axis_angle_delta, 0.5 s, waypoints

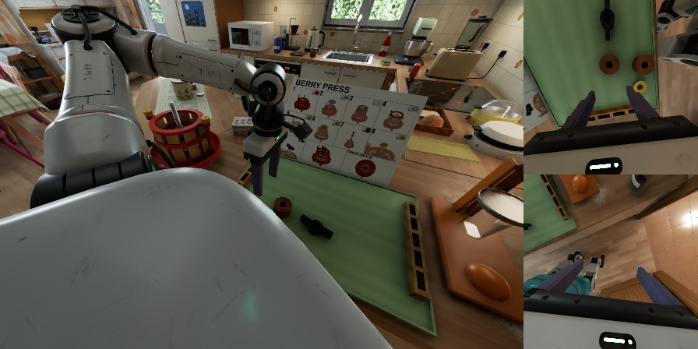R 330 -279 347, 0 0 -100, 0 -100 0, 128. L 312 365 99, -1 1 -100, -89 -46 0, 75. Base. Head 58 44. Camera 113 70 471, 38 61 -70, 85 -53 0

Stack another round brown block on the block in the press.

right position: 0.0 -0.1 0.0; rotation: 0.85 0.53 -0.01 0.1
left position: 2.3 -5.6 -3.3; rotation: -0.83 -0.56 0.05 0.4
base: 0.0 0.0 0.0
head: -0.1 0.0
